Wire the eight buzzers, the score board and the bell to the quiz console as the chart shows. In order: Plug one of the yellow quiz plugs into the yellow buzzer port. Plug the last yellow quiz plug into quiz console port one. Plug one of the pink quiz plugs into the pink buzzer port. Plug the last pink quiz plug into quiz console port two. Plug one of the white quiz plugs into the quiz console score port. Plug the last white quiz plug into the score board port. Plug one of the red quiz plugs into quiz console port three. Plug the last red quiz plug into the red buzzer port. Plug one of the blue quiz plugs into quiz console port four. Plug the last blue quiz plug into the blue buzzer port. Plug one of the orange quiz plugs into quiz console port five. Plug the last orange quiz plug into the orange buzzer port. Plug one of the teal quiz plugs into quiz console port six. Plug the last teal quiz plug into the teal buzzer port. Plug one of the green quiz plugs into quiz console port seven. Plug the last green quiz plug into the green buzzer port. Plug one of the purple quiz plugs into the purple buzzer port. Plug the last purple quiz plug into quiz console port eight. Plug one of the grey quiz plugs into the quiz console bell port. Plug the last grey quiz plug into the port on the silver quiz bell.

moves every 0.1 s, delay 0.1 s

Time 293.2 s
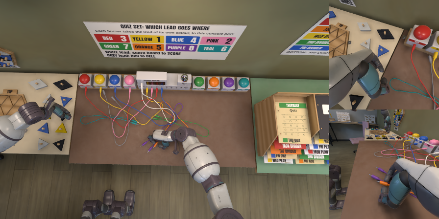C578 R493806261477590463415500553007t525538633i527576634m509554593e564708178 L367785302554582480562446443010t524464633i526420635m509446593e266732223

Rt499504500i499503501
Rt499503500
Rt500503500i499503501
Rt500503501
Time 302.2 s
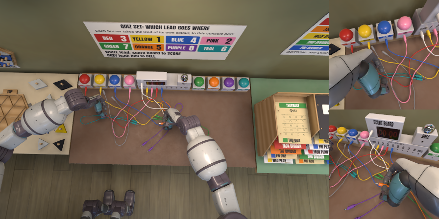C578 R505783292453583470509538592000t525543633i528568636m509556578e565696180 L421784304534579449518442421010t524463633i526420635m509446593e308734250

R502499515494519501500
R502499515494519501500
R502501515494519501500
R503501515494519502500
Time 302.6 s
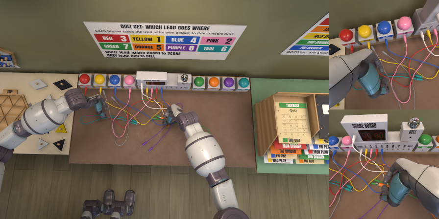C578 R505783298444579477532547583000t525543633i528568636m509556578e564697183 L420784304534579449518442421010t524463633i526420635m509446593e308734250

R502502514494519503500
R502502514494519503500
R502503513494519503500e497499509
R502502513495519503500
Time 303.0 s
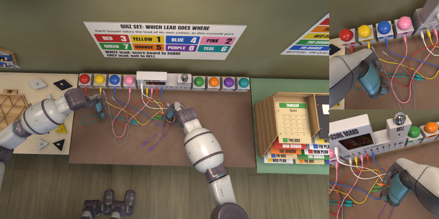C578 R506783304436575485548554569000t525543633i528568636m509556578e563698187 L420784305534579449518442421010t524463633i526420635m509446593e308734250

R502503512496519503500
R502503512496519504500
R502505511496520505500
R502504512496520505500
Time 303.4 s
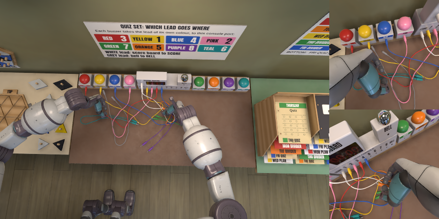C578 R506784309429571498560562551000t525543633i528568636m509556578e562699190 L420783305534579449518442421010t524464633i526420635m509446593e308734250

R501505511496519505500
R501504512497519505500
R501505511498519505500e497502506
R501505511498519506500e498500504
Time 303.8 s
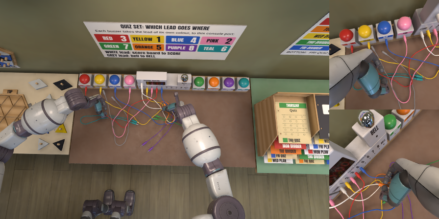C578 R507786315426565515566569530000t525543633i528568636m509556578e560700192 L420784305534579449518442421010t524464633i526420635m509446593e308734250

R501505511498519506500
R501506512499518506500
R501506516500517505500
R501509520500515505500
